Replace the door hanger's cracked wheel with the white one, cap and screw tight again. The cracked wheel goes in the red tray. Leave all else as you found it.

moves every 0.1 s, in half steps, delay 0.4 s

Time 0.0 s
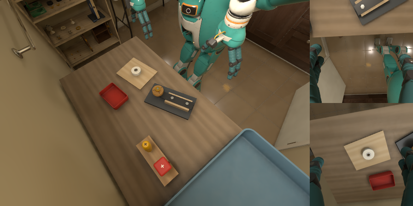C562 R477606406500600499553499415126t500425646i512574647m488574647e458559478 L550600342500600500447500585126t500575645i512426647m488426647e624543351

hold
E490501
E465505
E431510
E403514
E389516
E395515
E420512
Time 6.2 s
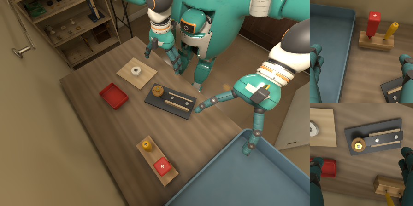C562 R501606350501600500583499444126t500425646i512574647m488574647e454559408 L536591278448571452432500573126t500575645i512426647m488426647e636563331

hold
L489506493t500492500i500508500m500508500
L477512483500502500500t500488500i500512500m500512500
L461520470500504500500t500489500i500511500m500511500
L448526461500506500500t500491500i500511500m500511500
L441530456498506501500t500493500i500511500m500511500
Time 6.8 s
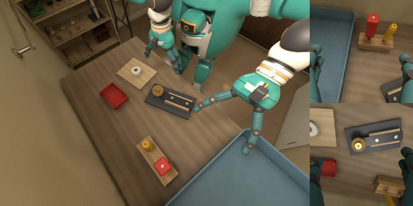C562 R501606350501600499583499444126t500425646i512574647m488574647e454559408 L536590278448571452433500574126t500575645i512426647m488426647e636562331

L440530454498506501500t500494500i500511500m500511500
L442528457500506500500t500494500i500511500m500511500
L446526459498506501500t500494500i500511500m500511500
L457522468498506501500t500493500i500511500m500511500
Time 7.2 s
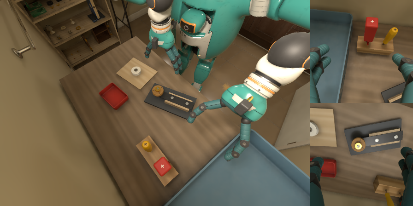C562 R501606350501600499583499444126t500425646i512574647m488574647e454559408 L528595272447571454435500576105t500562646i512440647m488440647e627565327

L472516479t500492500i500504500m500504500
L485506489t500491500i500505500m500505500
Lt500491500
Lt500501500
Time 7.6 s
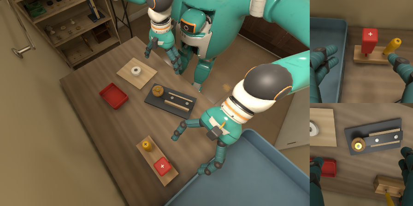C562 R501606350501600499583499444126t500425646i512574647m488574647e454559408 L515601263444571457439500579083t500554646i512454647m488454647e613571322

Lt500492499i500510499m500510499
L500502500t500499499i500501499m500501499
L487512500t500489498i500506499m500506499
L473526502t500499500i500496500m500496500
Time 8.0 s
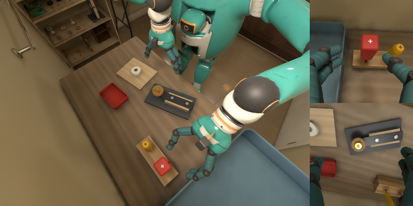C562 R501606350501600499583499444126t500425646i512574647m488574647e454559408 L510603260443571458440499580066t500544646i512461647m488461647e608572322

L465542499500498500500
L462552496
L466560487
L473562481
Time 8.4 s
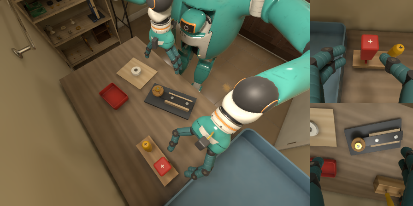C562 R501606350501600499583499444126t500425646i512574647m488574647e454559408 L509604260443570458440500580056t500539645i512466646m488466646e607573322

L480554483
L484542487
L491522492
hold
